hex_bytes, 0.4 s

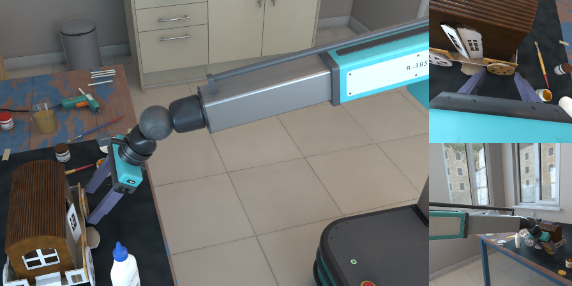R -287 762 726, -61 78 -10, -27 -8 96, 83. Camera 806, 0 63 78, 100 0 0

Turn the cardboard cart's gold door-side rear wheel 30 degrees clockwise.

8007FF8007EC7F87EF65D
